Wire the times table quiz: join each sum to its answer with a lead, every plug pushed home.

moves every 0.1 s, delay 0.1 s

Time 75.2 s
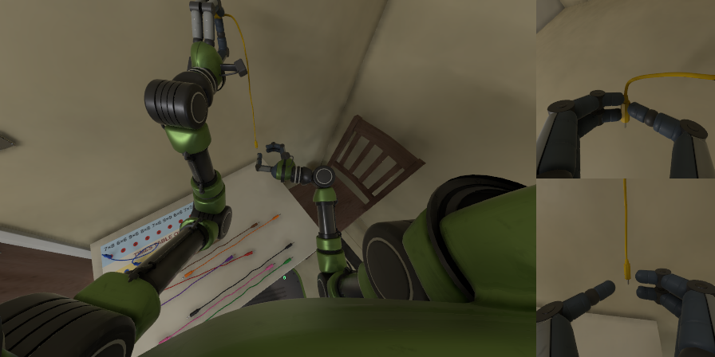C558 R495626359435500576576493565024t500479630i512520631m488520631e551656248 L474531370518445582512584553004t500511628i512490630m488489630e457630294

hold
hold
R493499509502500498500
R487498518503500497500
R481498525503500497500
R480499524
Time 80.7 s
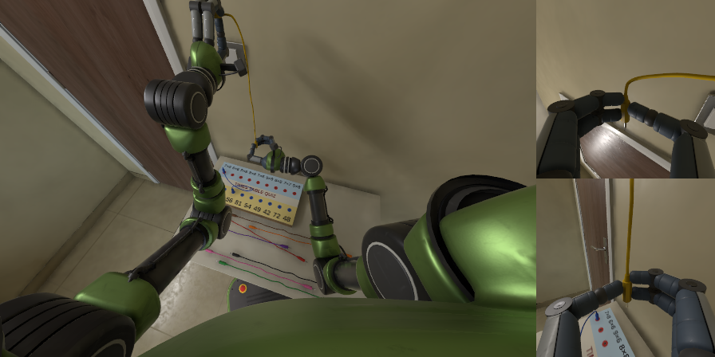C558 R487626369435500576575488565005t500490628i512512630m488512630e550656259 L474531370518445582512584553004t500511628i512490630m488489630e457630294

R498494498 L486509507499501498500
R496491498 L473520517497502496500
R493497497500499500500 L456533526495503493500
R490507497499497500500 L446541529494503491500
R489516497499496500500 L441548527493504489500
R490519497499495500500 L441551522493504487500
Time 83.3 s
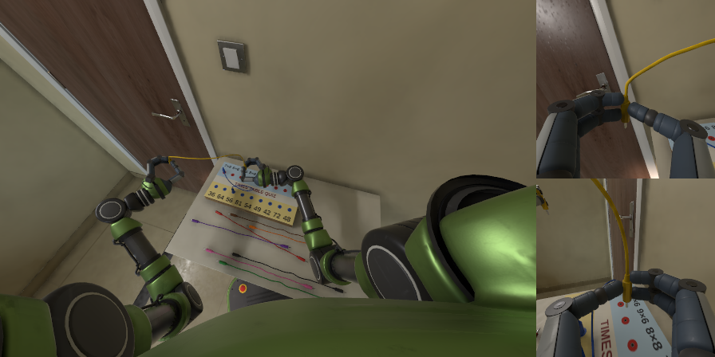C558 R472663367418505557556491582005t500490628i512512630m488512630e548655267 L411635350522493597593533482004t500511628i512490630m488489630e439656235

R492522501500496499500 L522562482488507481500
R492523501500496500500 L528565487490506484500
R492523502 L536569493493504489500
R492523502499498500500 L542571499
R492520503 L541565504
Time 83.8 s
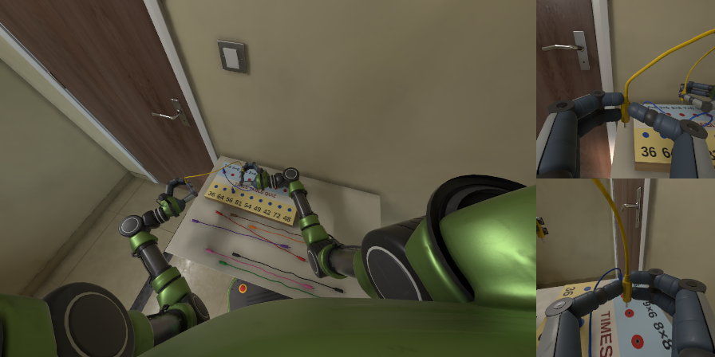C558 R469672368415506552552491585005t500490628i512512630m488512630e547655271 L420658344529500596595509471004t500511628i512490630m488489630e443656230

R493517502 L535554507
R495510502 L522535506
hold
L504505500
hold
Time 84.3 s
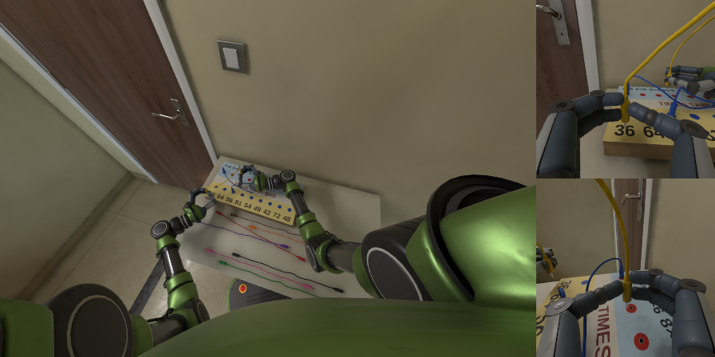C558 R466678369415506552551492586005t500490628i512512630m488512630e545654274 L432678346529501596595507471004t500511628i512490630m488489630e445656228

L501499499
hold
hold
hold
R485502507 L505501514
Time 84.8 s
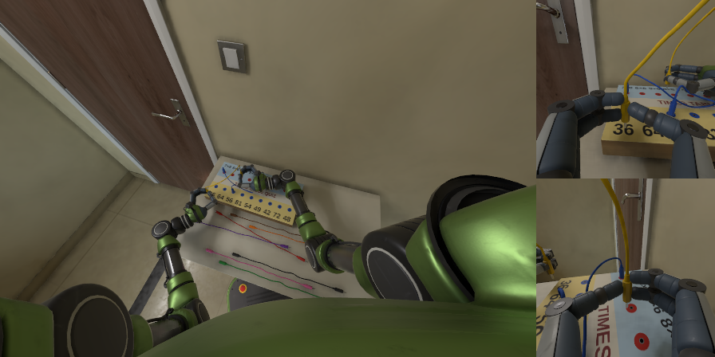C558 R466678369415506552551492586005t500490628i512512630m488512630e545654274 L432679346529501596595507470004t500511628i512490630m488489630e445656228

R471504515 L509503528500500501500
R462507521 L512505537
R463510521 L512507536500500501500
R473509514 L509507526
R484506507 L506505515
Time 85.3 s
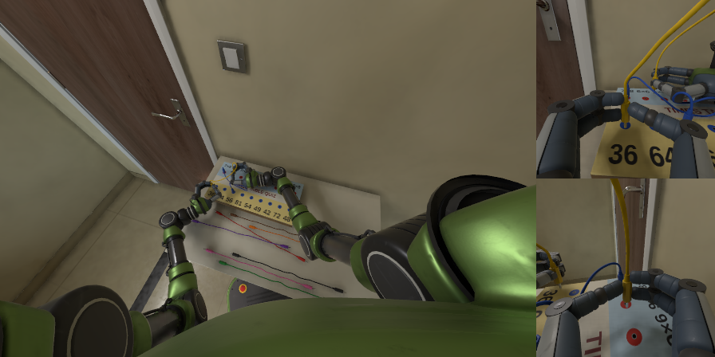C558 R454681376414506551551492586005t500490628i512512630m488512630e539650285 L436681358529501596595508471004t500511628i512490630m488489630e441656235

R493503502 L503502506
hold
L501500500
hold
hold
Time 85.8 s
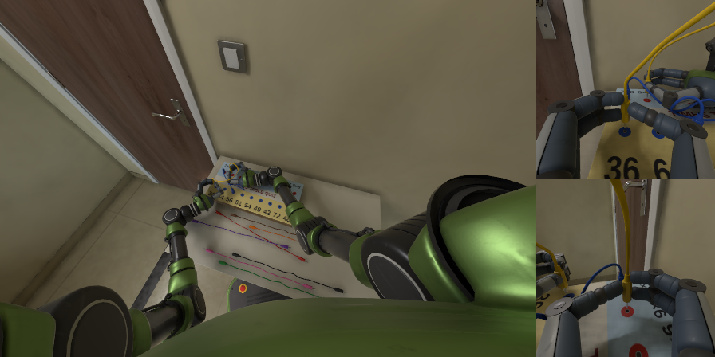C558 R452682377415506552551492586005t500490628i512512630m488512630e538649287 L437681360529502596595508471004t500511628i512490630m488489630e440656237

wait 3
L501499499
hold
hold
R501501500 L501501499
R501503500 L501503499
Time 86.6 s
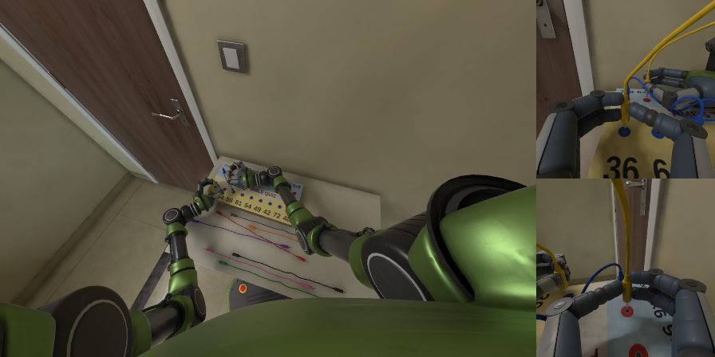C558 R452682377415506552551492586005t500490628i512512630m488512630e538649287 L437682360529502596595508471004t500511628i512490630m488489630e440656237

R501505500 L500505499
R500507499 L500506500
R501507499499500499500 L500506499
R501506498498500497500 L500506499499500501500
R502506498497500495500 L500506499
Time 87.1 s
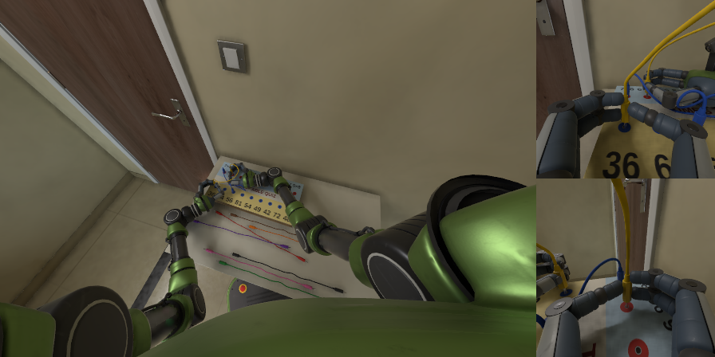C558 R452685377415507552551492586005t500490628i512512630m488512630e538649287 L437684360529502596595508471004t500511628i512490630m488489630e440656237

R503507498497500494500 L500506499498500501500
R503506498497500495500 L501506499
hold
hold
hold
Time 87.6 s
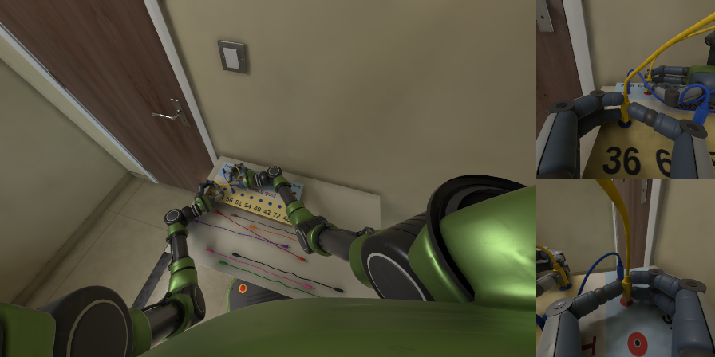C558 R452686377415514551551492586005t500490628i512512630m488512630e538649287 L437686360529503596595508470004t500511627i512490630m488489630e439656238

hold
R501505498501500499500t500512492i500489495m500489494 L501504499500500501500t500489493i500510495m500511495
R500508498503500498500t500515489i500487493m500487493 L501507498501500503500t500486490i500512493m500513493
R500510497 L501509498t500486490
R501512497503500498500 L502511498501500503500i500513492m500513492
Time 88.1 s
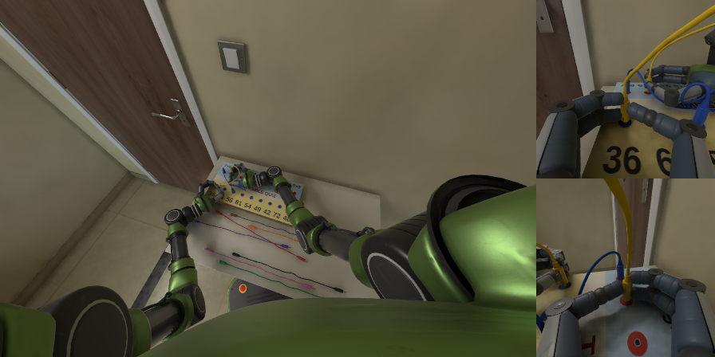C558 R452687377415514551550490586004t500490627i512512630m488512630e538649288 L437686360529503596595510470003t500510626i512490630m488489630e439656238

R501512498i500487493m500487492 L501513499500500502500
R501513499 L501515499
hold
L501511499
hold
